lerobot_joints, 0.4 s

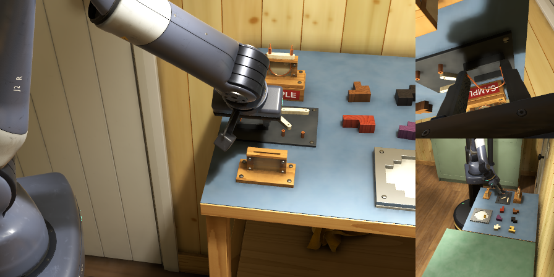R joints -4 31 100 48 43 -99, 504 146 39, 21 53 -82, -93 37 0, 42. Torso joints 444. Camera 288 -669 716, 12 75 -65, 98 -19 -4
{"j1.pos": -3.9, "j2.pos": 31.1, "j3.pos": 99.9, "j4.pos": 48.4, "j5.pos": 43.2, "j6.pos": -98.9, "grip.pos": 38, "t1.pos": 444.3}

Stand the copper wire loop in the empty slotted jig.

{"j1.pos": -12.7, "j2.pos": 28.0, "j3.pos": 86.5, "j4.pos": 11.8, "j5.pos": 59.1, "j6.pos": -61.4, "grip.pos": 33, "t1.pos": 444.2}
